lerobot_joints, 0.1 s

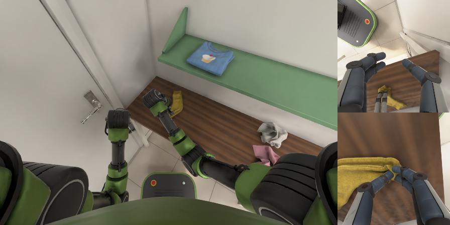R joints -38 20 95 -41 -107 -109, 514 30 829, -2 2 -100, -66 75 2, 0, tips 0 -8 145, 12 5 146, -12 6 147. L joints -6 -10 140 -22 -93 -148, 412 227 877, 7 -4 -100, 83 55 4, 34, tips 0 26 145, 12 -25 146, -12 -25 146. Torso joints 540. Base. Camera 101 1 1531, 52 0 -85, 0 -100 0
{"right_j1.pos": -37.6, "right_j2.pos": 20.2, "right_j3.pos": 95.0, "right_j4.pos": -40.8, "right_j5.pos": -107.2, "right_j6.pos": -108.8, "right_grip.pos": 0, "right_thumb_x.pos": 0.0, "right_thumb_y.pos": -7.8, "right_thumb_z.pos": 145.3, "right_index_x.pos": 11.5, "right_index_y.pos": 4.5, "right_index_z.pos": 146.4, "right_middle_x.pos": -11.5, "right_middle_y.pos": 6.1, "right_middle_z.pos": 147.4, "left_j1.pos": -5.5, "left_j2.pos": -10.4, "left_j3.pos": 140.4, "left_j4.pos": -22.3, "left_j5.pos": -92.5, "left_j6.pos": -148.1, "left_grip.pos": 27, "left_thumb_x.pos": 0.0, "left_thumb_y.pos": 26.2, "left_thumb_z.pos": 145.1, "left_index_x.pos": 11.5, "left_index_y.pos": -25.1, "left_index_z.pos": 146.3, "left_middle_x.pos": -11.5, "left_middle_y.pos": -25.1, "left_middle_z.pos": 146.4, "t1.pos": 540.4, "forward.pos": 0.0, "left.pos": 0.0, "turn_left.pos": 0.0}

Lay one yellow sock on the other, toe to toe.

{"right_j1.pos": -35.2, "right_j2.pos": 21.1, "right_j3.pos": 96.9, "right_j4.pos": -37.2, "right_j5.pos": -107.9, "right_j6.pos": -112.9, "right_grip.pos": 0, "right_thumb_x.pos": 0.0, "right_thumb_y.pos": 15.5, "right_thumb_z.pos": 132.0, "right_index_x.pos": 11.5, "right_index_y.pos": -12.5, "right_index_z.pos": 137.3, "right_middle_x.pos": -11.5, "right_middle_y.pos": -14.5, "right_middle_z.pos": 136.8, "left_j1.pos": -5.5, "left_j2.pos": -10.4, "left_j3.pos": 140.4, "left_j4.pos": -22.3, "left_j5.pos": -92.5, "left_j6.pos": -148.1, "left_grip.pos": 27, "left_thumb_x.pos": 0.0, "left_thumb_y.pos": 26.9, "left_thumb_z.pos": 144.8, "left_index_x.pos": 11.5, "left_index_y.pos": -25.0, "left_index_z.pos": 146.3, "left_middle_x.pos": -11.5, "left_middle_y.pos": -25.0, "left_middle_z.pos": 146.5, "t1.pos": 540.4, "forward.pos": 0.0, "left.pos": 0.1, "turn_left.pos": 0.0}
